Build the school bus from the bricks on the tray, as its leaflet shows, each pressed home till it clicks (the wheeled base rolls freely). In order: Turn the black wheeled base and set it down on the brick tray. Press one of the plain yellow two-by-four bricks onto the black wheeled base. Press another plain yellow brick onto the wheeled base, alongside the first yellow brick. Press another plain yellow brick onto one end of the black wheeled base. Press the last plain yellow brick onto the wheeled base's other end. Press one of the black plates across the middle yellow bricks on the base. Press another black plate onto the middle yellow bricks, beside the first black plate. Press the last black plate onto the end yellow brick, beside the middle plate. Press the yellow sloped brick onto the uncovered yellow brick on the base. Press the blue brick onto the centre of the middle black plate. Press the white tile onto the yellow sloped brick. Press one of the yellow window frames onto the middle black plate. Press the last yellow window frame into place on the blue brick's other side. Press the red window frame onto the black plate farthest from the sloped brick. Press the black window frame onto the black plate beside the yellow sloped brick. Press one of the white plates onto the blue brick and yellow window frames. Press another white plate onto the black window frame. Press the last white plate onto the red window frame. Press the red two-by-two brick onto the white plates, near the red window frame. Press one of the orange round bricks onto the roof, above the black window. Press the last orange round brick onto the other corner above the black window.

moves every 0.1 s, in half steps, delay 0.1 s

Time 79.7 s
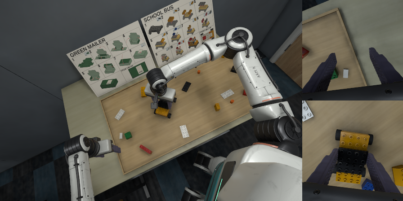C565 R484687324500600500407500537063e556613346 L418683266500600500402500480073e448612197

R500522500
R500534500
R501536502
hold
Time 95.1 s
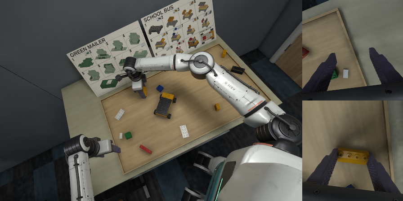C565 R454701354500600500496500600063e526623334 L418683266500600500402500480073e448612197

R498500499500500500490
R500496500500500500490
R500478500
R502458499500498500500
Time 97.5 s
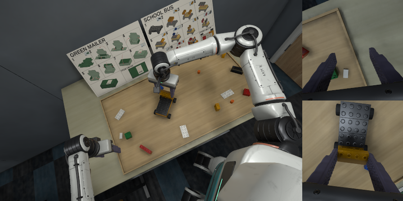C565 R489682338500600500408500540063e563613348 L418683266500600500402500480073e448612197

R502500499
hold
R500500500500500500500
hold
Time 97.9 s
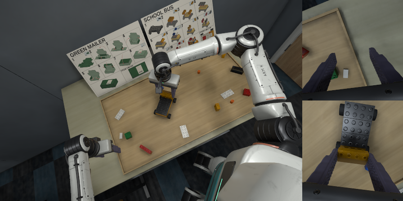C565 R490682338500600500407500538063e564614348 L418683266500600500402500480073e448612197

R500500500
hold
R500508500
R501520502
R501526502e502502501
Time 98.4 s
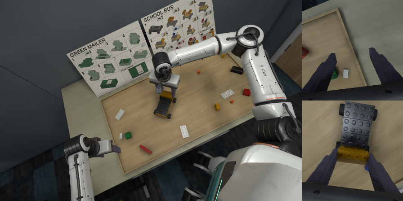C565 R490683338500600500407500537063e564614348 L418683266500600500402500480073e448612197

R500520500
R500512500
R500512500
R500508500
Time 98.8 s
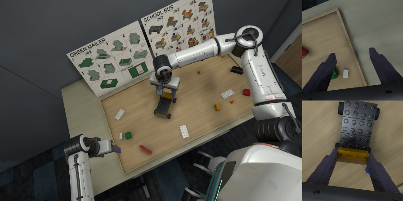C565 R490687338500600500407500537063e564614348 L418683266500600500402500480073e448612197

R500504500
hold
hold
R500520500
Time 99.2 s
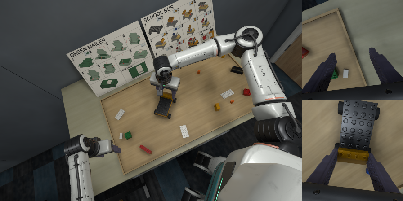C565 R490688338500600500407500537063e564615348 L418683266500600500402500480073e448612197

R500536500
R501538502
hold
hold
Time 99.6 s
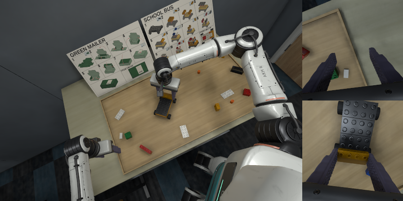C565 R490689337500600501407499537063e564615348 L418683266500600500402500480073e448612197

hold
hold
hold
R503516505500502500510
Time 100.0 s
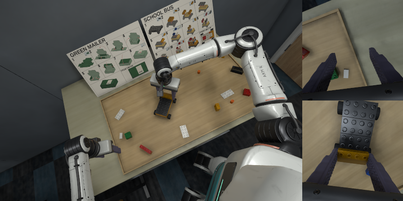C565 R490689337500600501407499537063e564615348 L418683266500600500402500480073e448612197

R503504505
R501500502
R500496500500500500500
hold
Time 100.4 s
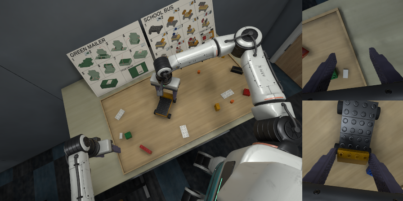C565 R490689338500600500408500538073e564615348 L418683266500600500402500480073e448613197

R498496499
R498476499
R497456503500500500473
R491458518500508500500
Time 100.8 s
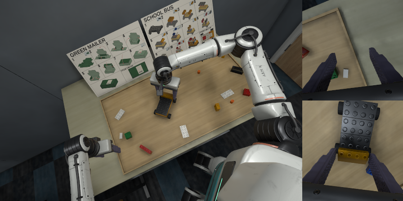C565 R490687338500600500408500538073e564615348 L418683266500600500402500480073e448612197

R482474534500520500500
R471490548500526500500
R468498553500528500500e466492494
R468502553500530500500e469492493
